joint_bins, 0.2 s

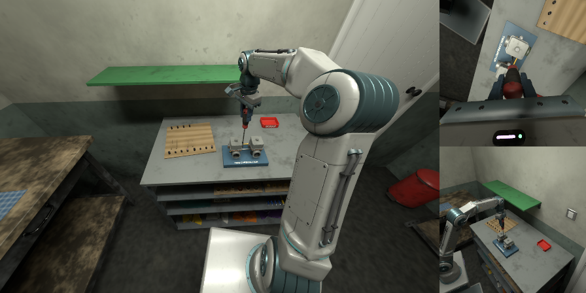R joints 8 23 31 82 -15 77 74, 568 119 290, 4 -5 -100, 76 65 0, 31. Torso joints 509. Camera 3 161 671, 69 9 -72, 13 -99 0

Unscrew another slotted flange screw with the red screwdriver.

141 127 143 133 125 123 40 52 128
